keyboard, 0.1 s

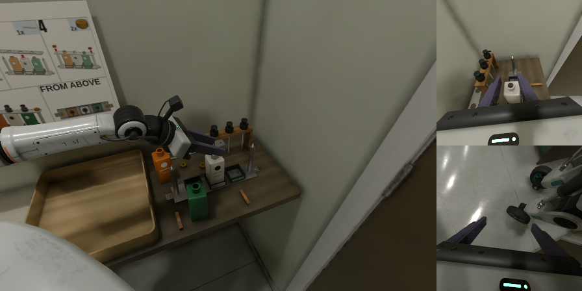R 160 884 -428, -29 94 20, 11 -18 98, 128. L -9 403 476, 69 59 42, 50 4 -87, 46. Base. Head 32 40. Camera 1368, 0 64 77, 100 0 0

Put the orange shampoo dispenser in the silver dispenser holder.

L> a11 r9 s1 k1 q6 j1
